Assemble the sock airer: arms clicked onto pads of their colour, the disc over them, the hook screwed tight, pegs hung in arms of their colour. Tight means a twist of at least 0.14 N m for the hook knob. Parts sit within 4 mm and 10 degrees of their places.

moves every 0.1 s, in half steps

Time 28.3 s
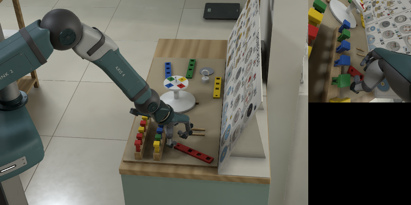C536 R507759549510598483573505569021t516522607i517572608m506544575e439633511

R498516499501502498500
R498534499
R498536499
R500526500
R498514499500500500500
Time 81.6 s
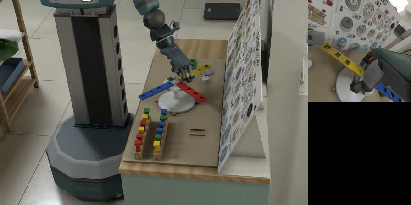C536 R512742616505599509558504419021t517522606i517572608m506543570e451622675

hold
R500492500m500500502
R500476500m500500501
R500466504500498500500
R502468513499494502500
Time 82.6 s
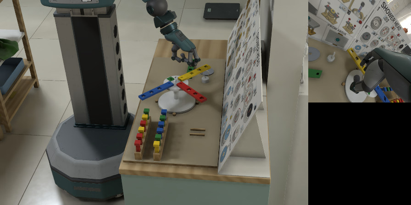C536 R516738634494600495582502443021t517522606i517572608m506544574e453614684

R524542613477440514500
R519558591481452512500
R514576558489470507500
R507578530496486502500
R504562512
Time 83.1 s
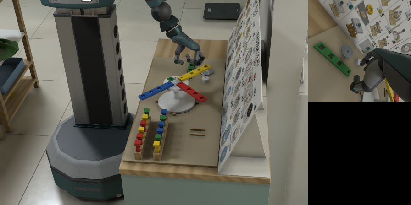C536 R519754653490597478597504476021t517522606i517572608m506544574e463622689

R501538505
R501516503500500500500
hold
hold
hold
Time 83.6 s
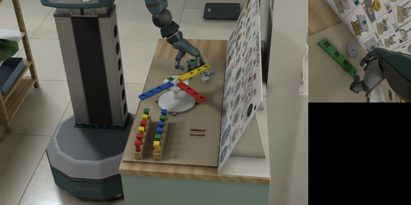C536 R520759654490597478597505476021t517522606i517572608m506544574e465626688

R500516500
R500532500
R499536502
R499526502
R499514502
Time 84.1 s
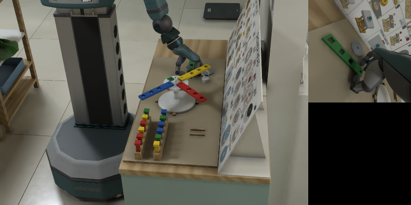C536 R520765654490597478597504476021t517522606i517571608m506544574e467631687

R500504500
Ri499500500
hold
Rt500505500i500496500
hold
Ri501496501
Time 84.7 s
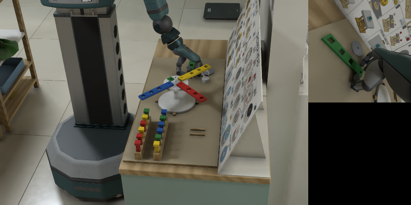C536 R520766654490597478597504476015t517525606i517568607m506544574e467632687

R497500501t501503500i501496501
Ri501496501
Ri500495500
Rt500502500i500495500
Rt500499500i500499500
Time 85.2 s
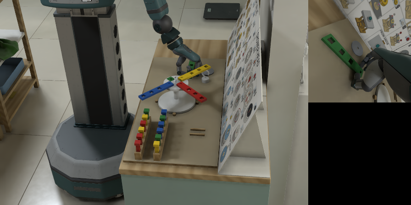C536 R520765654490597478597504476011t517527607i518564608m506544574e467631687

Rt500504498i501496498m500500499
Rt501510496i502491495m500500497
Rt501514494i502487493
Rm500500497
Rt502514494i503486493m500500497
Rt501512495i502487494m500500497
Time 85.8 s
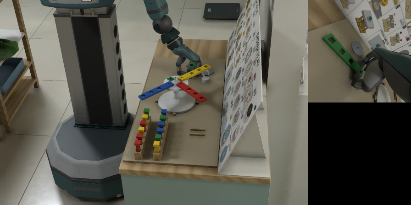C536 R520765654490597478597504476010t518529606i518564608m507544569e467631687

Rt501514494i503485493m500500497
R500498500m500500497
R500496500m500500497
R500492500t501512494i502487493m500500497
R500484500t500508496i500491495m500500497
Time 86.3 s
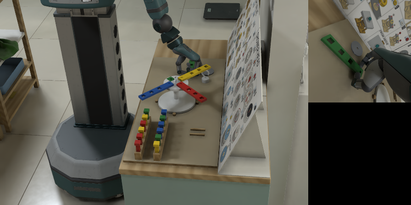C536 R520764654490597478597505476009t518529607i518564608m507544565e466631687

R500476500t500506497i500493496m500501498
R501470498
R500460500m500501499
R500452500
R500448500
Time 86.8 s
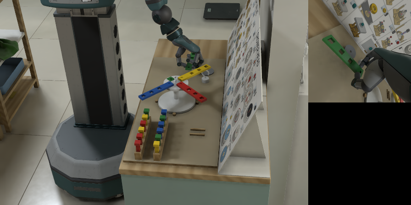C536 R520754654490597478597504476010t518529607i518564608m507545562e463623689

R500452500
R498462499500500500500
R500474500
R500488500
R500496500
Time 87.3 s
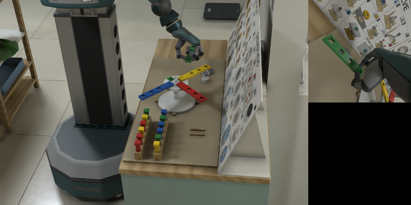C536 R520747654490597478597504476010t518529607i518564608m507545562e460617691

hold
hold
R500480500
R500456500
R499432502
R499420502
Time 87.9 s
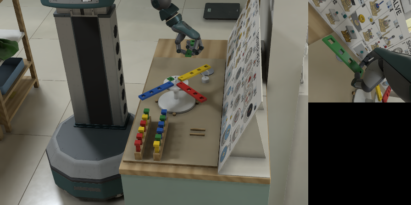C536 R520739654491597478597504476010t518529607i518564608m507545562e457611694

R500428500i502492496
R500446500
R500472500
hold
hold
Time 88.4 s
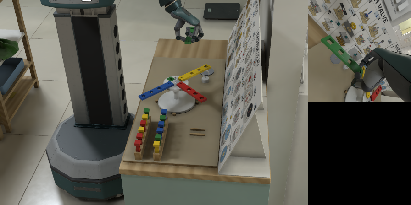C536 R520727654490597478597504476010t518529607i518564608m507545562e451603697

R498500499
hold
hold
B502500500
B507500500
B514500500
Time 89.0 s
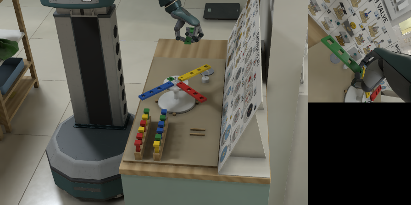C536 R520727653490597478597504476010t518529607i518564608m507545562e451603696

B522500500
B530500500
B537500499
B544500499
B550500499
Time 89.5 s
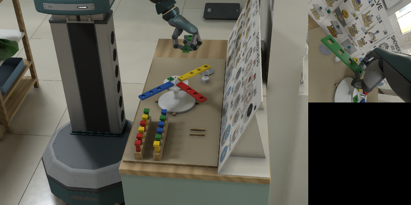C536 R517727636490597478597504476010t518529607i518564608m507545562e448603679

B555500500
B560500500
B565500499
B568500499
B570500499
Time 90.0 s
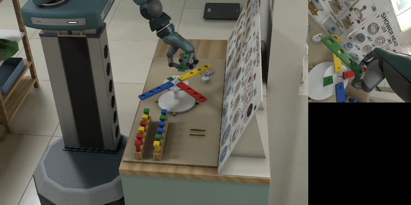C536 R511727603490597478597504476010t518529607i518564608m507545562e443603647

B572500499
B574500499
B573500499
B572500499
B571500499
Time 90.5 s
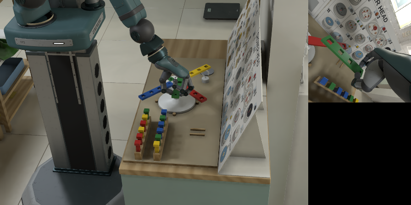C536 R505727565490597478597504476010t518529607i518564608m507545562e436603608

B568500500
B564500500
B560500499
B556500499
B550500499
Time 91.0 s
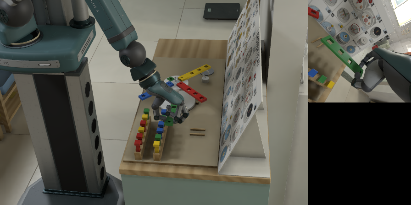C536 R499727531490597478597504475010t518529607i518564608m507545562e431603575

Rt500505498 B544500500
B538500500
B530500500
B523500499
B515500500
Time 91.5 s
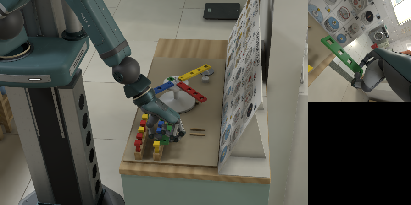C536 R496727512490597478597504475010t518529607i518564608m507545562e428603556

B508500500
B502500505
B500500515
B499500528
R502500501 B500500541
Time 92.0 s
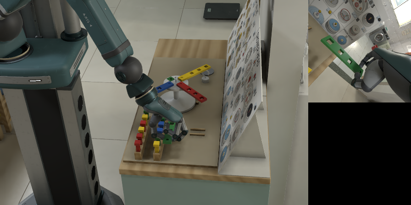C536 R499727515491597477598504479010t518529607i518564608m507545562e429603556

B500500553
R501500503 B500500563
B500500569
B500500574
R500498500 B500500577
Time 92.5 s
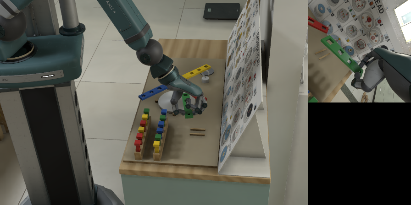C536 R516727546497597476600504502010t518529607i518564608m507545562e439603569

B500500576
B500500574
B500500568
B500500561
B500500552
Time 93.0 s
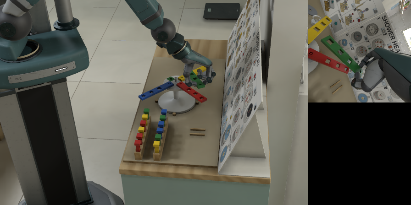C536 R526727583503597476596504528010t518529607i518564608m507545562e445603586

B500500541
R498500499 B500500528
R499500497 B500500514
hold
hold
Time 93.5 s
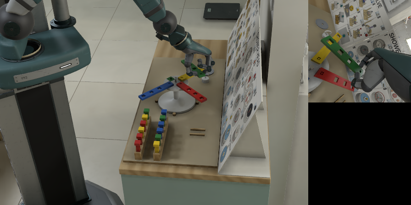C536 R527727596505597476593504537010t518529607i518564608m507545562e446603592

R500500500
hold
hold
R497500501
R485502512500496500500
R469506528500494500500
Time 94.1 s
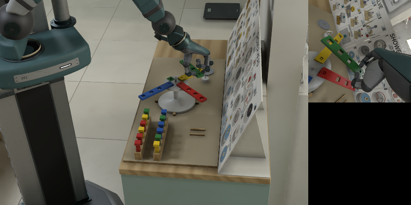C536 R525727598505597476592504538010t518529607i518564608m507545562e446603592

R448510543500490500500
R430516558500484500500
R422518567498482499500
R419522570500480500500t499507497i501491495
R433526560500482500500t499508496i501489494
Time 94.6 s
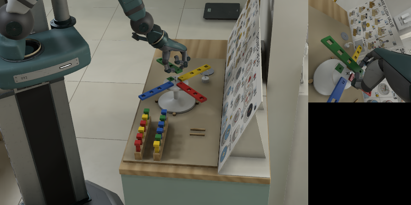C536 R507732613510597476586504551010t518529607i518564608m507545562e442600599

R450532544500486500500t500510496i502488494
R473536525t500511495i503487493
R489536510t499507497i502490495
R498522503t499505498i501492496
hold
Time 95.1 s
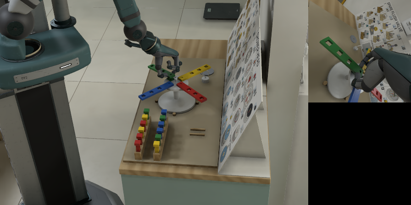C536 R502740617511597477583504555010t518529607i518564608m507545562e445604603

R499500502
hold
hold
R501504503501500503500
R500510504502502504500
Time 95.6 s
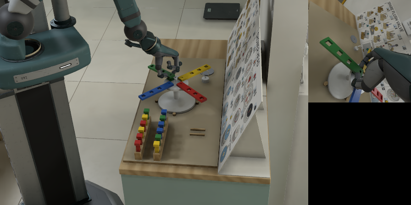C536 R502740618510597477583505555010t518529607i518564608m507545562e445604604

R500512504
R501512503
hold
Rt500506497
R500502500t501508496i502490495
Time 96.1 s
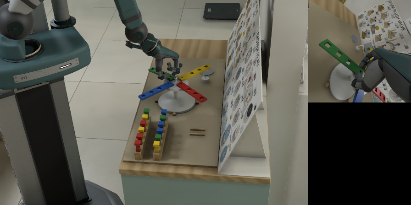C536 R502742618509597477584505554010t517529607i518563608m507545562e447606604

Rt501509496i502489494
Rt501512495i502487493
R500502500499498502500t501513494i502486492
R500504500t501514494i502485492
hold
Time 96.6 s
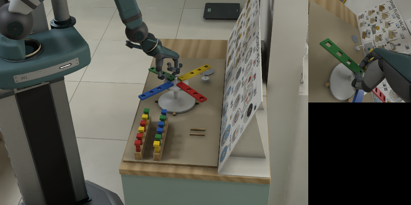C536 R502742618508597477583506555010t517529607i518564608m507545562e447606604

hold
R501504498499498502500
R501504498498498503500
hold
hold
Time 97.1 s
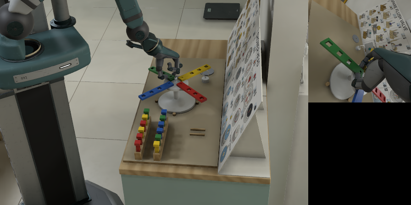C536 R502742618507597476583507555010t517529607i518563608m507545562e447606604

R500504500498498499500
R500504500497496501500
R500504500497496501500
hold
hold
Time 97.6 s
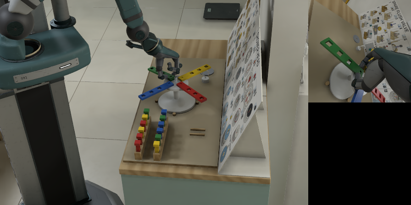C536 R502742618508597475582508557010t517529607i518563608m507545562e446606604

hold
R501506498
hold
R501508498
hold
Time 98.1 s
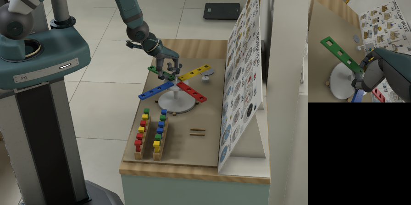C536 R502743618508597475582508557010t517529607i518563608m507545562e447606604

R500508500
hold
hold
R501504498
R501502498
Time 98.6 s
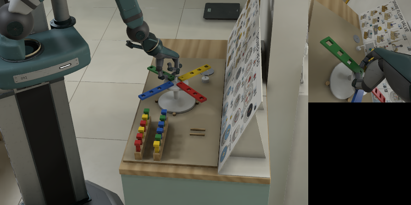C536 R502743618508597475582508557010t516529607i518562608m507545562e447606604

R501498498
hold
R501498498
Rt502514492i503487493
Rt502513493i502489494
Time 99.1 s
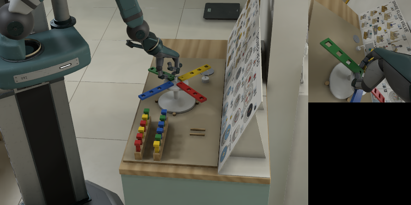C536 R502742618508596475582508557010t517529607i518562608m507545562e446605604

Rt501508495i501493496
Ri501493497
Rt500506496i501494497
R500498500
hold
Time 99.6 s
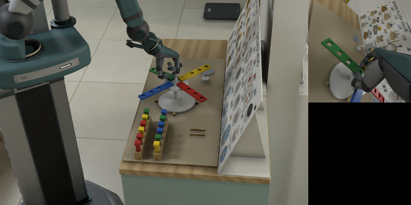C536 R502742618508596475582508557010t518529607i518563608m507545562e446605604

hold
hold
R500494500
R500490500
R500490500
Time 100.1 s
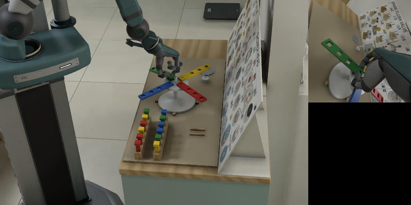C536 R502740618508596475582508557010t518529607i518563608m507545562e445605604

R498492499
hold
hold
R500498500
hold
